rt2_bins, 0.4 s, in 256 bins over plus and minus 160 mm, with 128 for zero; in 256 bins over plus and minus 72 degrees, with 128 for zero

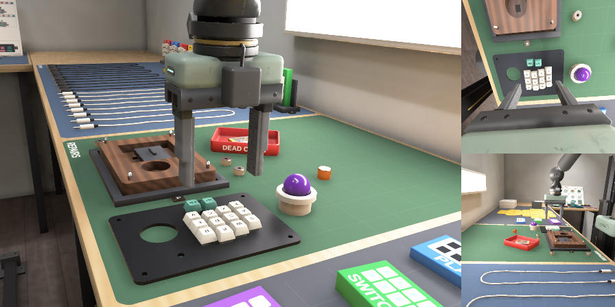R 52 -419 74, 0 0 -100, 2 -100 0, 71. Base. Camera -315 -247 235, 84 -42 -34, -43 -90 3

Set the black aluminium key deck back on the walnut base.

0 127 128 122 128 128 128 54 128 128 128
